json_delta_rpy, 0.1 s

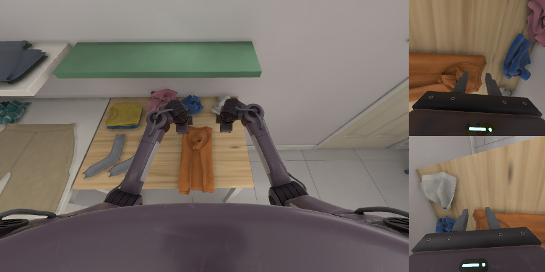R 566 -94 108, 35 3 -94, -94 4 -35, 40. L 559 93 107, 34 -3 -94, 94 3 34, 40. Base. Head 0 58. Camera 125 0 719, 53 0 -85, 0 -100 0

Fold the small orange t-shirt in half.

{"left": {"position": {"x": 1.6, "y": -0.5, "z": 0.1}}}
